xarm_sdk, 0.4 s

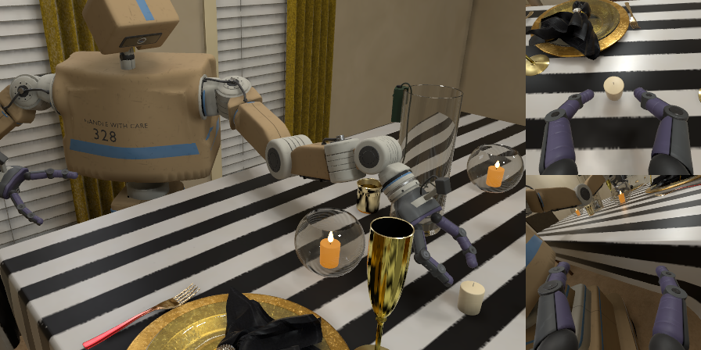R 335 -108 26, 9 96 -27, 91 -19 -37, 126, tips 0 -74 146, 0 74 147. L 608 736 66, 54 56 -63, 72 -70 0, 60, tips 0 39 146, 0 -37 146. Camera 1322 476 535, -91 -9 -40, -9 100 0
right.set_servo_cartesian([335.2, -107.7, 26.0, -125.6, -62.8, 27.0])
right.set_gripper_position(850)
right.move_thumb(0.0, -74.4, 146.1)
right.move_index(0.0, 73.6, 146.7)
left.set_servo_cartesian([608.0, 735.7, 66.3, -179.7, -50.6, 45.6])
left.set_gripper_position(403)
left.move_thumb(0.0, 39.1, 145.7)
left.move_index(0.0, -37.4, 146.5)

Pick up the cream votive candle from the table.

right.set_servo_cartesian([335.2, -107.4, 25.7, -125.6, -62.8, 27.0])
left.set_servo_cartesian([624.1, 752.8, 25.6, -180.1, -50.7, 39.4])
left.set_gripper_position(336)
left.move_thumb(0.0, 32.2, 145.5)
left.move_index(0.0, -28.7, 145.6)
